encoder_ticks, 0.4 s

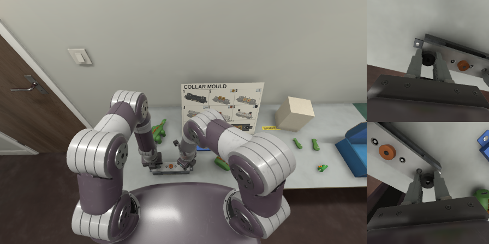R joints -32 26 77 67 0 11 164, 314 -28 65, -1 0 -100, 74 -67 0, 27. L joints -10 38 52 97 2 -7 -165, 314 144 66, 0 0 -100, 12 -99 0, 27. Torso joints 832. Base. Camera 14 -1 916, 57 -2 -82, -3 -100 0
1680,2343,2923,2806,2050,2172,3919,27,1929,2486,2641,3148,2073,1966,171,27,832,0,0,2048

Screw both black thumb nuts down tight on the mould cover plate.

1674,2343,2919,2812,2003,2167,3852,47,1928,2481,2647,3143,2079,1965,286,47,832,0,0,2048
